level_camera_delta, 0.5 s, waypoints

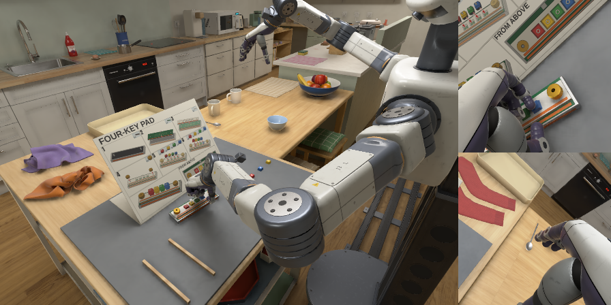R 94 232 1065, 0 100 0, -83 0 56, 96, tips 15 -12 123, 21 106 124, 4 106 125, -13 107 122, -28 104 102. L -98 595 661, 0 100 1, 68 1 -73, 10, tips 17 -30 107, 17 -65 110, 7 -43 74, -10 -40 66, -21 -39 60. Base. Camera 633, -1 53 85, 100 3 0

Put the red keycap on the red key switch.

R499500500 L582479568499493500506t500504500i500497498m500500500r500500500l499500499 B500500500
